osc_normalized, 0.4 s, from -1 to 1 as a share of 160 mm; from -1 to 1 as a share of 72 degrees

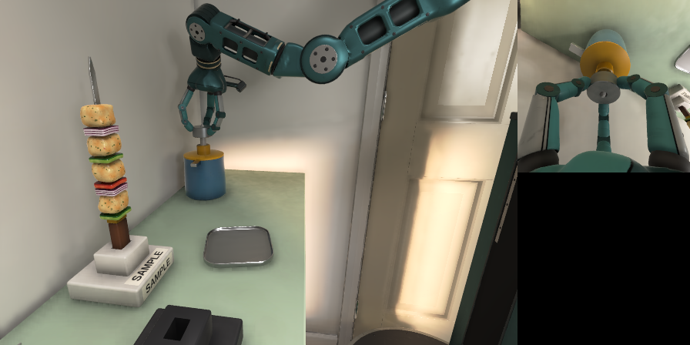R 668 -51 187, 17 6 -98, -9 100 4, 44, tips 0 -30 152, 26 15 152, -26 15 152. Camera 381 635 294, 18 -93 -30, -98 -19 0

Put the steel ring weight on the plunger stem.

[-0.001, 0.000, -0.030, 0.000, 0.000, 0.000, 0.60, 0.000, -0.140, 0.072, 0.156, 0.090, 0.119, -0.166, 0.095, 0.131]
